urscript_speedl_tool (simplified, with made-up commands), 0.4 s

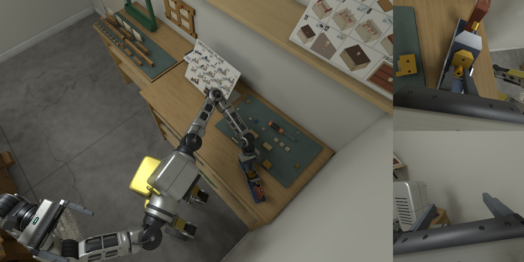R -367 638 30, 92 24 -31, -30 -7 -95, 110. L 218 1262 400, 12 84 -53, -93 -9 -35, 21. Base. Camera 1321, -6 88 46, 100 7 0

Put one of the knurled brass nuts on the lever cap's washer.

right: speedl(in_tool([0.000, 0.000, 0.000, 0.00, 0.00, 0.00]), a=5)
right: rq_move(0)
left: speedl(in_tool([-0.001, -0.001, 0.000, -0.37, -0.03, -1.59]), a=5)
left: rq_move(171)
set_base([0.000, 0.000, 0.000])
